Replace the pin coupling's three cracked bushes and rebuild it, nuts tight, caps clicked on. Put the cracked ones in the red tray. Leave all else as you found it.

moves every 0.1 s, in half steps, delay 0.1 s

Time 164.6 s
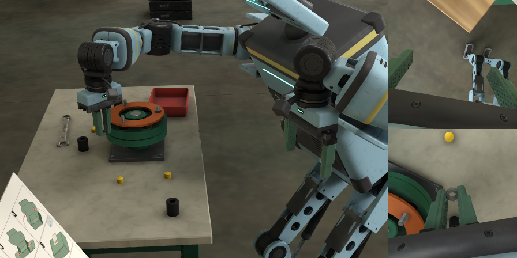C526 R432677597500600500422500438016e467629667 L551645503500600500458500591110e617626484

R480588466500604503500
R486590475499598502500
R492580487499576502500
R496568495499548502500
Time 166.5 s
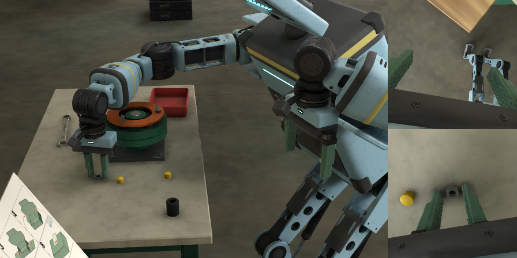C526 R428701590500600500403500523030e469643655 L551645503500600500458500591110e617626484

R507414510500566500500
R517408517500582500500e496448526
R526410529500588500500e494446543
R538418543500592500500e493456561
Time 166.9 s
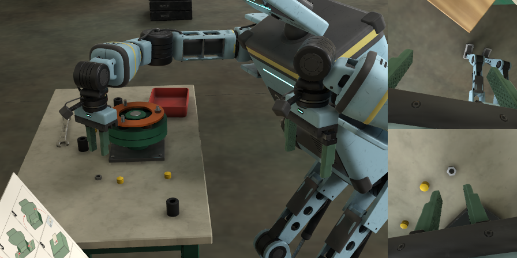C526 R431683593499600500425500566033e468634659 L551645502500600500458500591110e617626484

R547428554500592500500e493462571
R554442562500590500500e496466576
R559452565500590500500
R563466570498590499500
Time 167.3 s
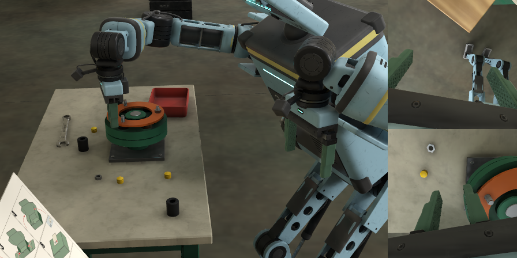C526 R441668604499600500482500598033e466625674 L551645503500600500458500591110e617626484

R566472573498590499500
R566482575500590497500e512486583
R568488574500590497500e517482582
R562494567501582498500
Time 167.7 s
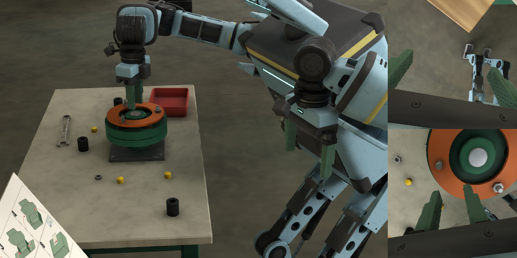C526 R455663620499600499547501588033e468622692 L551645503500600500458500591110e617626484

R554498559501570498500
R542502548501556498500
R533504536500544500500
R519502521500526500500
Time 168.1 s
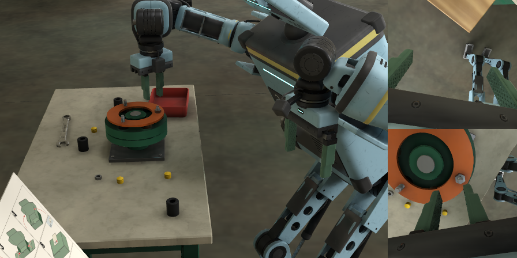C526 R466662631499600500583500556033e472621706 L551645503500600500458500591110e617626484

hold
hold
hold
hold
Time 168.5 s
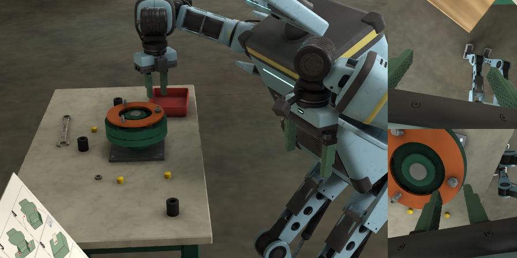C526 R468663633499600500587501550033e473621709 L551645503500600500458500591110e617626484

R501522498500496500500
R501542498500492497500
R500548500
R500544500500496500500
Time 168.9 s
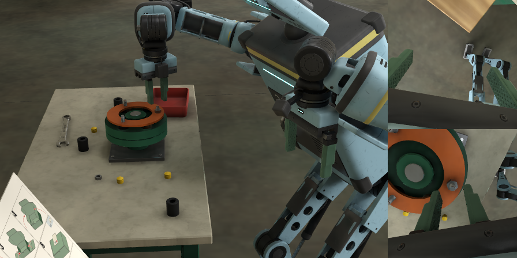C526 R468668633501600500585499553033e472623709 L551645503500600500458500591110e617626484

R500534500
R500524500
R500512500
hold
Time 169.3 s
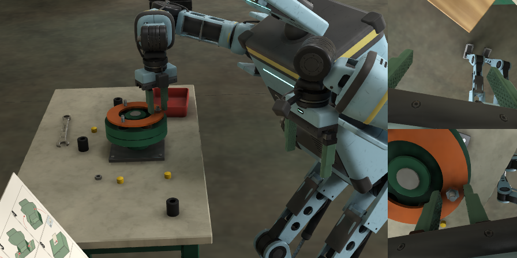C526 R468675633500600500584500554033e472626709 L551645503500600500458500591110e617626484

R500500500
R500500500500500500475
hold
hold
hold
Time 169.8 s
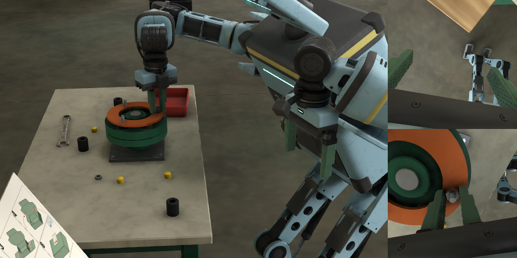C526 R468675633500600500584500554017e472627709 L551645503500600500458500591110e617626484

hold
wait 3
R500500500500454500500e502494501
R500500500500406500500
R500500500500388500500
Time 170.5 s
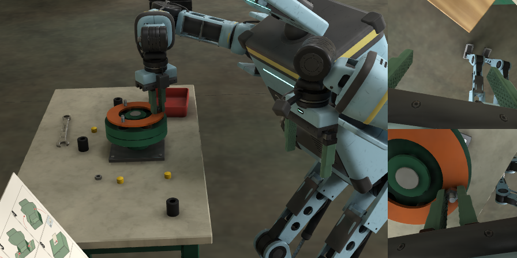C526 R468675633500600500577500564016e472626709 L551645503500600500458500591110e617626484

R500500500500388500500
R500500500501388498500e498506496
R498500499501386498500
R498500499501386498500
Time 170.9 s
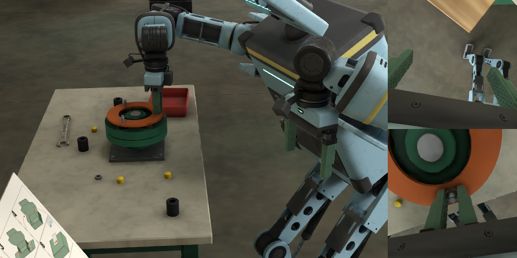C526 R468675633500600500504500600016e471628709 L551645503500600500458500591110e617626484

R500500500501386498500e498508499
R500500500501388498500
R500500500501388498500
R500500500501388498500e498506499
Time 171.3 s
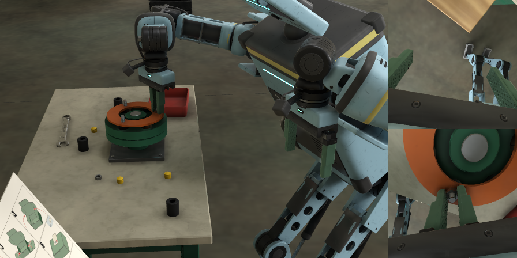C526 R468675633500600500429500570016e471630709 L551645503500600500458500591110e617626484

R500500500501386498500
R500500500501388498500
R500500500501388498500e498504496
R500500500501388498500
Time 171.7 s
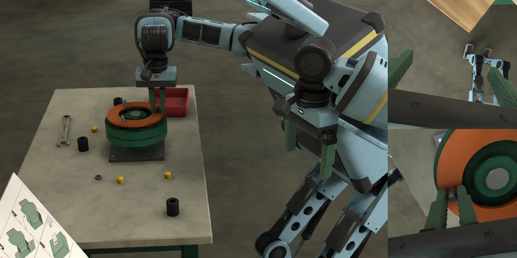C526 R468675633500600499400500494016e471632709 L551645503500600500458500591110e617626484

R500500500501386498500
R500500500503386500500e498504499
R500500500503386500500
R500500500501386498500
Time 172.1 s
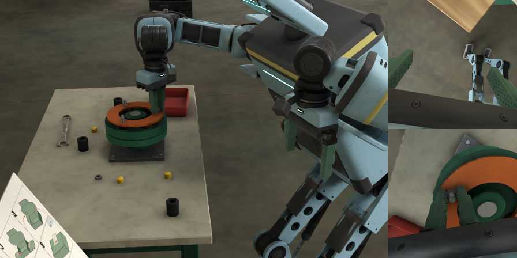C526 R468675633500600499438499422016e471633709 L551645503500600500458500591110e617626484

R500500500501388498500e498506496
R500500500501388498500
R500500500501386498500
R500500500501388498500e500500497
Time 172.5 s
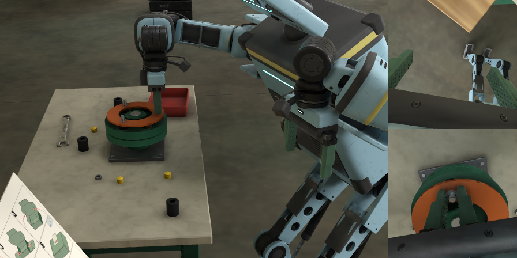C526 R468675633500600499517499401016e470635708 L551645503500600500458500591110e617627484

R500500500500388500500
R500500500500386500500
R500500500500394500500
R500500500500434500500
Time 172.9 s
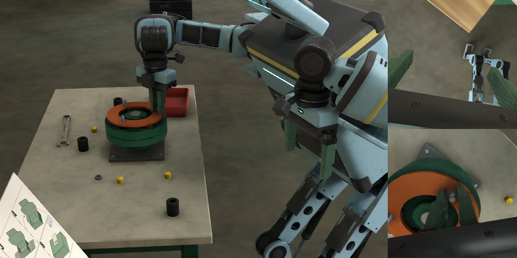C526 R468675633500600500584500446016e470636708 L551645503500600500458500591110e617626484

R500500500500476500500
hold
hold
R500500500500500500510
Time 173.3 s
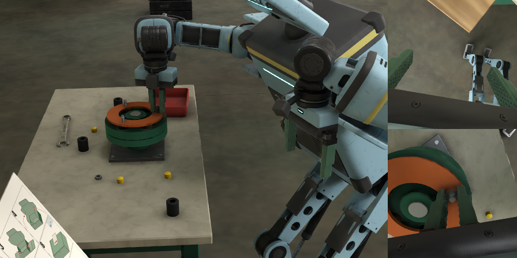C526 R468675633500600500596500473016e470637708 L551645503500600500458500591110e617626484

R500500500500500500509
hold
hold
R500500500500508500500
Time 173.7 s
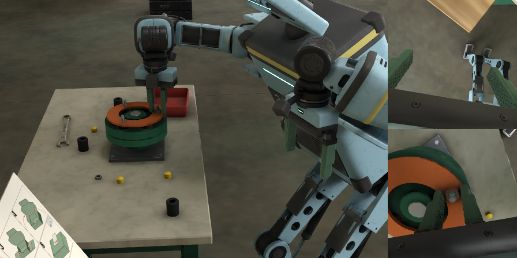C526 R468675633500600500596500473025e470637708 L551645503500600500458500591110e617626484

R500500500500544500500e501488498
R500500500500584500500
R500500500500606500500
R500500500500610500500
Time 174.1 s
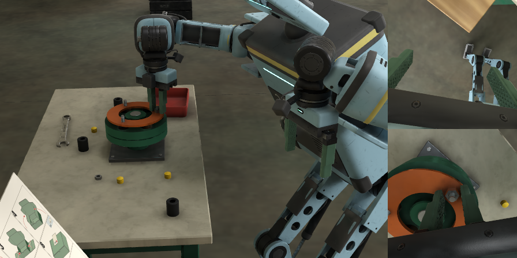C526 R468675633500600500577500436025e470635708 L551645503500600500458500591110e617626484

R500498500502608501500e500490500
R500500500502608501500
R500500500499608502500
R500500500499608502500e502490501
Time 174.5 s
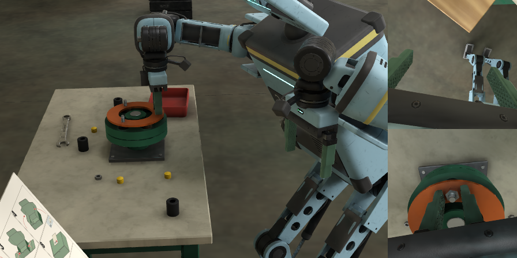C526 R468675633500600500508500400025e470634708 L551645503500600500458500591110e617626484

R500500500500608500500
R500500500500608500500
R500500500500610500500
R500500500500610500500e502488501
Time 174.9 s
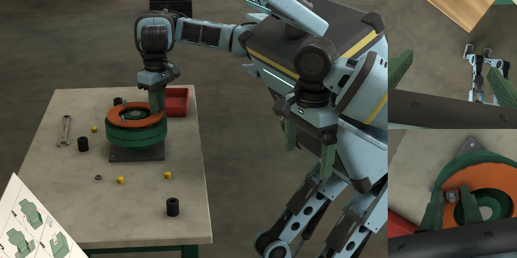C526 R468675633500600500434500425025e471633708 L551645503500600500458500591110e617626484

R500500500500608500500
R500498500499608502500
R500500500500608500500
R500500500500610500500e500488503
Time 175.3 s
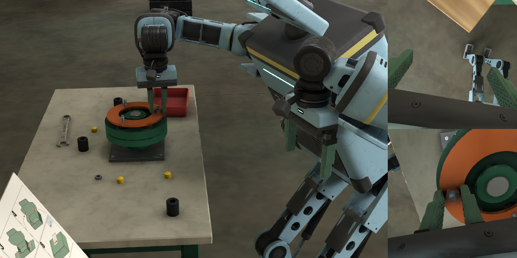C526 R468675633500600500400500496025e471632709 L551645503500600500458500591110e617626484

R500500500500608500500
R500500500500608500500
R500500500500608500500
R500500500500610500500e503488502
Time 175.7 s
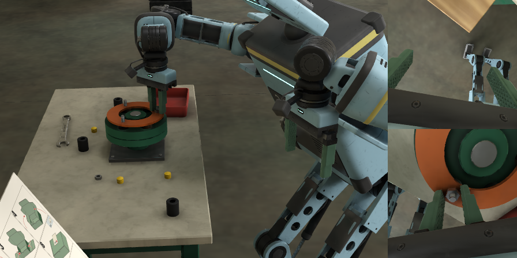C526 R468675633500600500428500569025e471630709 L551645503500600500458500591110e617626484

R500500500500610500500
R500500500500608500500
R500500500499608502500
R499500502500610503500e503488500
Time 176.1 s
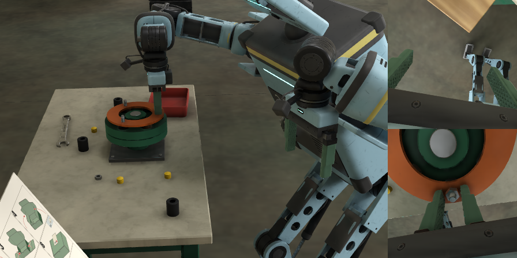C526 R468675633501600500500500600025e471628709 L551645503500600500458500591110e617626484

R499500502500610500500
R500500500500600500500
R500498500500564500500
hold
